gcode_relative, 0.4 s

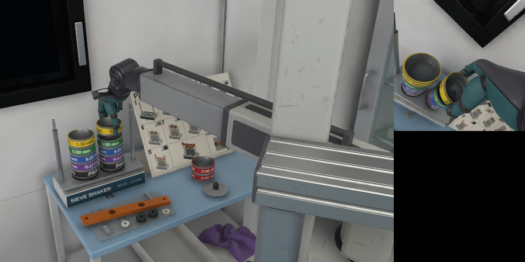R 420 771 215, 0 0 -100, 64 77 0, 75, tips 16 2 122, 23 94 122, 6 90 123, -7 28 64, -17 31 56. Base. Camera -677 154 814, 86 26 -45, 30 -96 2

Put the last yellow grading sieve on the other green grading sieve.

G91 G1 X1.9 Y1.0 Z-10.8 A0.0 B0.0 C0.0 S60.6
M100 (thumb) -0.5 0.9 0.1
M100 (index) 0.3 -0.9 -0.1
M100 (middle) 1.0 1.1 0.8
